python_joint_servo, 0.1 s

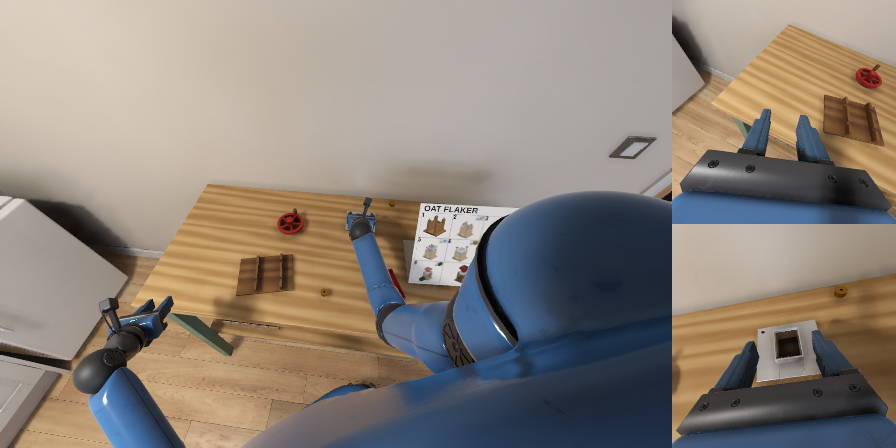R joints 18 14 72 -26 -35 -148, 643 -455 74, 67 -47 -58, -58 -82 0, 75. L joints 17 -4 114 31 -64 144, 564 252 185, 78 -25 -58, -30 -95 0, 37. Torso joints 803. Base. Camera 97 -37 864, 55 -30 -78, -48 -88 0
right.servo_j([0.312, 0.236, 1.260, -0.446, -0.608, -2.591])
right.gripper.move(0.075)
left.servo_j([0.288, -0.071, 1.983, 0.538, -1.109, 2.510])
left.gripper.move(0.037)
torso.move(0.803)
base.move(0.000, 0.000, 0.000)

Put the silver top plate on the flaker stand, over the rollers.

right.servo_j([0.313, 0.244, 1.240, -0.451, -0.596, -2.585])
